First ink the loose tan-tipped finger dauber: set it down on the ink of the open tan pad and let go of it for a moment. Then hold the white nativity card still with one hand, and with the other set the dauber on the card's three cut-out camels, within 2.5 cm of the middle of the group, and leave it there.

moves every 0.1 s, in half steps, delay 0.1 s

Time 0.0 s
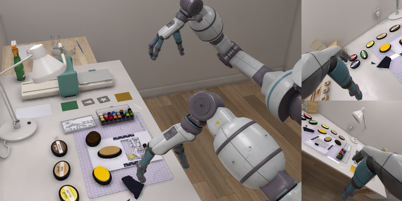C533 R518688641501600500405501469119t521486652i530630654m506630655e606713697 L507699457500600500595500531119t522514652i530370654m506370654e609690392

hold
Ri499500500m500498500
Ri497500500m500476498
Ri494500500m501446482
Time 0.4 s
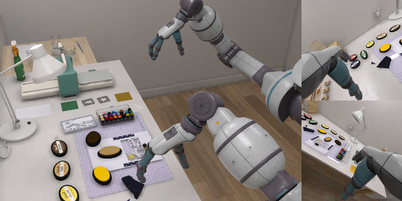C533 R518688641501600500405501469119t521486652i529630654m506629654e606713697 L507699457500600500595500531119t522514652i530370654m506370654e609690392

Ri493500499m502433454
Rm502451448
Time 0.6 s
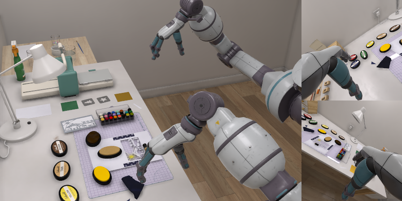C533 R518688641501600500405501469102t521486652i526629653m506590645e606713697 L507699457500600500595500531119t522514652i530370654m506370654e609690392

Rm502478462
hold
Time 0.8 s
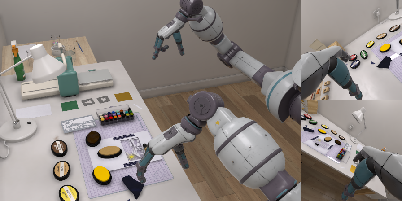C533 R518688641501600500405501469085t521486652i522626654m508557606e606713697 L507699457500600500595500531119t522514652i530370654m506370654e609690392

Rm501498492
Ri499499500m500500494
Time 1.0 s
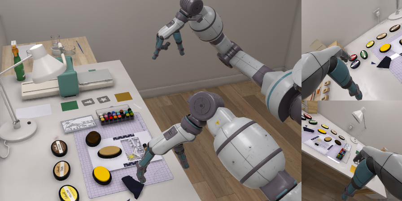C533 R518688641501600500405501469083t521486652i522625654m508554598e606713697 L507699457500600500595500531119t522514652i530370654m506370654e609690392

R495508487496500500500t500503501i499496500
R487522469490502497500t500507501i500493500
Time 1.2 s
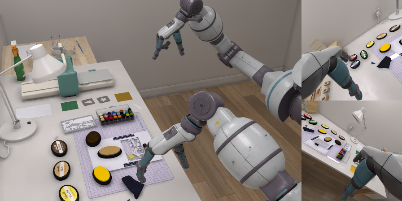C533 R518688641501600500405501469082t521486652i522623655m509554594e606713697 L507699457500600500595500531119t522514652i530370654m506370654e609690392

R477540446484502495500t500510501i500493499
R469550429480502494500t500511501i500493499
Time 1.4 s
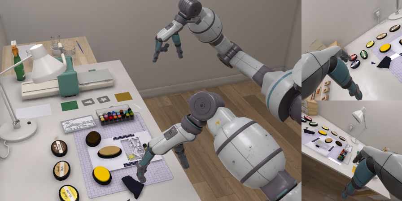C533 R516691637502600495405501470074t522491653i521617656m508555593e605714697 L507699457500600500595500531119t522514652i530370654m506370654e609690392

R466558418478502496500t500510500i500493499
R466560416476502496500t500510500i500492500
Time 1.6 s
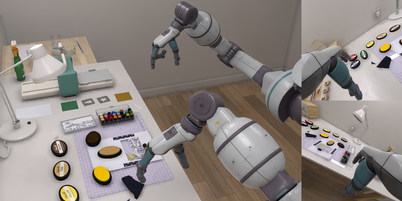C533 R513696629504599489404501471065t522498653i521613655m508555593e605713697 L507699457500600500595500531119t522514652i530370654m506370654e609690392

R466560416476502496500t500511500i500490496
R466560414476504496500t500510499i501489491
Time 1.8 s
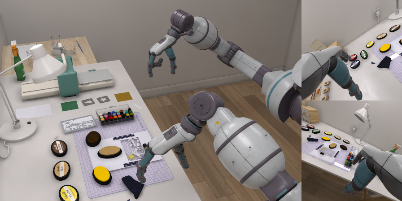C533 R509703619506598481404500471056t522504653i522608655m508555593e605713697 L507699457500600500595500531119t522514652i530370654m506370654e609690392

R466560414476504496500t500510493i502490485
R464560414474504496500t502510487i503491485
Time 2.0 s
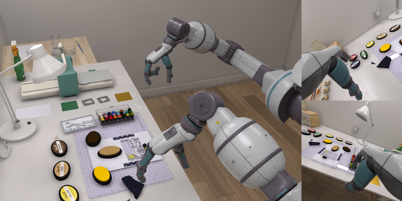C533 R506709610508596473404500473045t522511653i522599648m508555593e605711697 L507699457500600500595500531119t522514652i530370654m506370654e609690392

R464560414474502496500t502510483i502491490
R466560414474502496500i501496495
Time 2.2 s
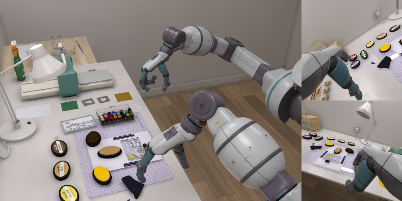C533 R502715601510593465404500474035t523518644i524593638m508555593e604706697 L507699457500600500595500531119t522514652i530370654m506370654e609690392

R466560414476504496500t500506492i500497499
R464562412476504496500t500504496i500498499
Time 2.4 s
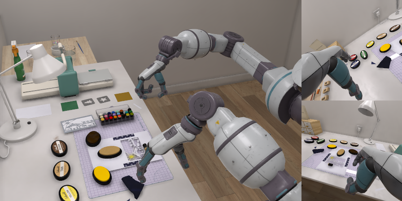C533 R498721592512590457403500474029t524523636i525590635m508555593e603698696 L507699457500600500595500531119t522514652i530370654m506370654e609690392

R466562412474504496500t500503498i500498500
R468564413474504496500t500502499
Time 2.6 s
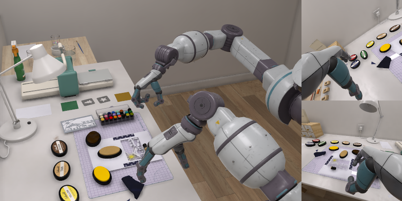C533 R495727582513586451403501475025t524526633i525588635m508555593e600688693 L507699457500600500595500531119t522514652i530370654m506370654e609690392

R473566419474504496500t500502500
R483568426476504496500i500499500
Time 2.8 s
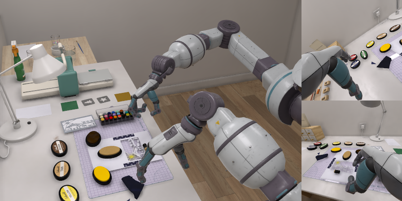C533 R492734573514581443403501476024t524527633i525588635m508555593e595681689 L507699457500600500595500531119t522514652i530370654m506370654e609690392

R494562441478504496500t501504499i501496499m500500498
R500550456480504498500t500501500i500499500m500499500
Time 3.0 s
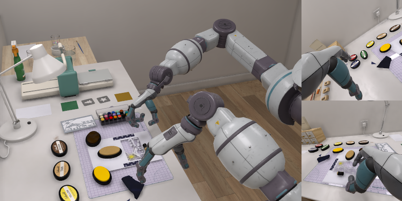C533 R490741566515576437403501478023t524528633i525587635m508555593e590679685 L507699457500600500595500531119t522514652i530370654m506370654e609690392

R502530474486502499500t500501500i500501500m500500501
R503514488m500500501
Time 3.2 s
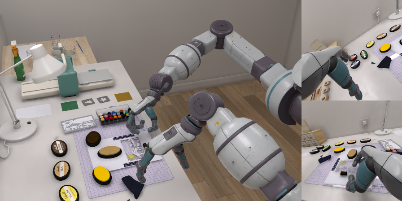C533 R490745561515572432402500479020t524529633i525585635m508554592e586679683 L507699457500600500595500531119t522514652i530370654m506370654e609690392

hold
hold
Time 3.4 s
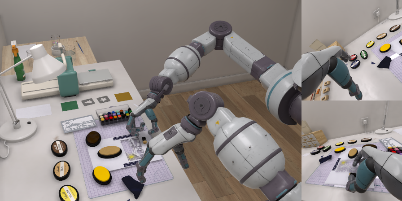C533 R491746561515571431402500479021t524529633i525587635m508554593e585680683 L507699457500600500595500531119t522514652i530370654m506370654e609690392

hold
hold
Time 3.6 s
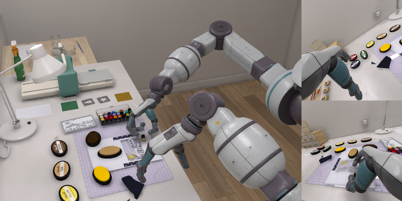C533 R491746561515571431402500479021t524529633i525587635m508554593e585680683 L507699457500600500595500531119t522514652i530370654m506370654e609690392

R500500504
R498500520500504500500
